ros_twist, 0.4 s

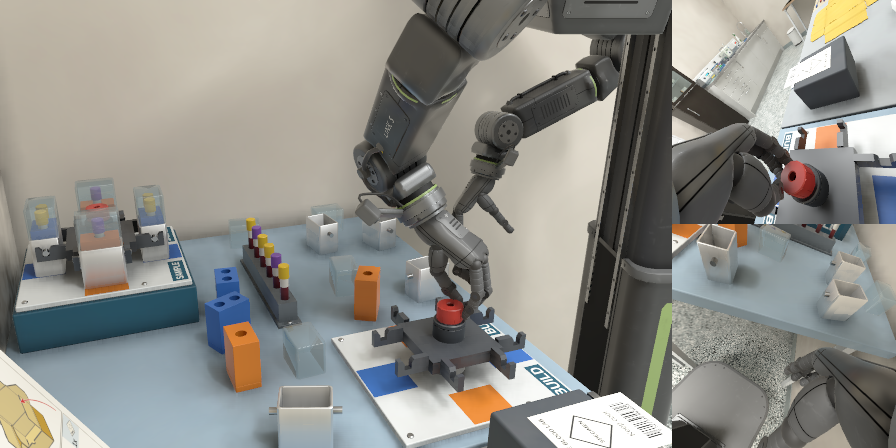R 116 -130 838, -38 22 -90, 92 1 -39, 81, tips 13 -10 103, 18 89 104, 3 90 105, -11 90 102, -24 88 86. L 242 266 912, -1 -1 -100, 88 -47 -1, 0, tips 1 -40 97, 20 -55 105, 5 -49 103, -8 -36 47, -18 -35 42. Base. Camera 384 956 1287, 1 -93 -36, -100 -1 0

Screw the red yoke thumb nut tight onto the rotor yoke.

right_twist: {linear: {x: 0.000, y: 0.000, z: 0.000}, angular: {x: 0.00, y: 0.00, z: 0.00}}
right_gripper: {position: 0.081}
right_thumb: {thumb_x: 0.000, thumb_y: 0.000, thumb_z: 0.000}
right_index: {index_x: 0.000, index_y: 0.000, index_z: 0.000}
right_middle: {middle_x: 0.000, middle_y: 0.000, middle_z: 0.000}
right_ring: {ring_x: 0.000, ring_y: 0.000, ring_z: 0.000}
right_little: {little_x: 0.000, little_y: 0.000, little_z: 0.000}
left_twist: {linear: {x: -0.001, y: -0.001, z: 0.003}, angular: {x: 0.00, y: 0.00, z: 0.00}}
left_gripper: {position: 0.021}
left_thumb: {thumb_x: -0.011, thumb_y: 0.078, thumb_z: 0.026}
left_index: {index_x: 0.005, index_y: -0.061, index_z: 0.016}
left_middle: {middle_x: 0.002, middle_y: -0.058, middle_z: 0.016}
left_ring: {ring_x: 0.000, ring_y: 0.000, ring_z: 0.007}
left_little: {little_x: 0.000, little_y: 0.003, little_z: 0.010}
cmd_vel: {linear: {x: 0.000, y: 0.000}, angular: {z: 0.000}}
